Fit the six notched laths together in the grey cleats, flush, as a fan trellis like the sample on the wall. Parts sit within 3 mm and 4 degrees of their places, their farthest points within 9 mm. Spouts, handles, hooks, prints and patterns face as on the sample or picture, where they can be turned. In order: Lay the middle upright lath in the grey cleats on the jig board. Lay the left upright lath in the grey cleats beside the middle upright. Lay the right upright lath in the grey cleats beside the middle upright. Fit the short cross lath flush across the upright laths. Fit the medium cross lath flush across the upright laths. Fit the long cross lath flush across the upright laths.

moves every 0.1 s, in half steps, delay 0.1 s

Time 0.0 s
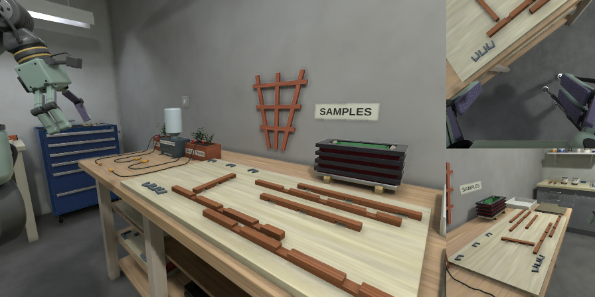C511 R412511381534593515515511402120e337519342

hold
B503503500
B511509500
B523518501
B535527501
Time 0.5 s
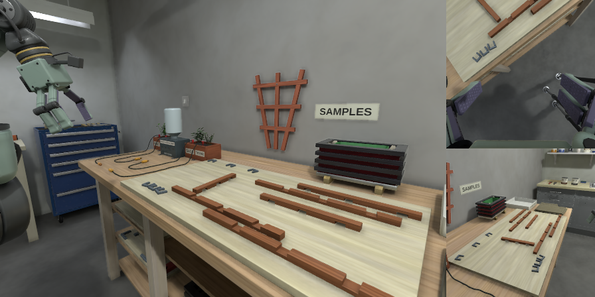C511 R412510384534593516515511402120e337519344

B542533501
B547537501
B548538502
B546536502
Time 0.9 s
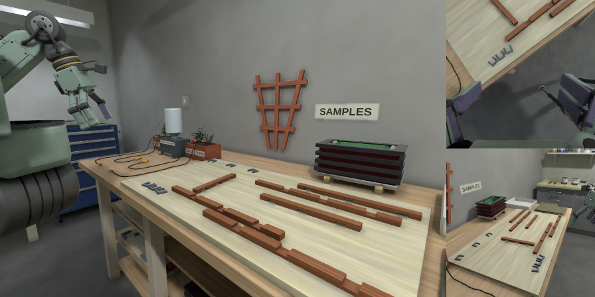C511 R415510407534593516516511402120e339519364

B541533501
B532526501
B523518501
B511508501
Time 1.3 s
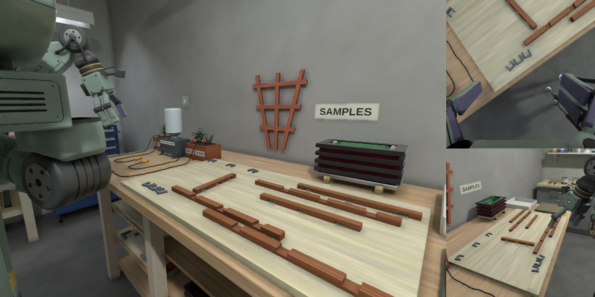C511 R417511428534593515516511402120e342519386

hold
hold
hold
hold
